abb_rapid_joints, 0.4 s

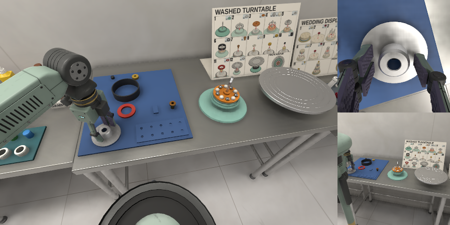R joints -89 99 76 127 74 95 -106, 561 153 42, 0 0 -100, -92 39 0, 56. Torso joints 560. Base. Head -10 50. Camera 232 -13 485, 63 -11 -77, -17 -99 0
MoveAbsJ [-89.5,99.3,76.2,127.0,74.0,95.3,-106.3], vmax, fine, tool0;
g_MoveTo 55.8;
Set_torso [560.1];
Set_base [0.0,0.0,0.0];
Set_head [-9.9,50.1];

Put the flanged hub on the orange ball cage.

MoveAbsJ [-89.6,99.2,76.4,127.1,74.4,95.1,-106.2], vmax, fine, tool0;
g_MoveTo 35.8;
Set_base [-0.1,-0.1,0.0];
Set_head [-9.9,50.0];
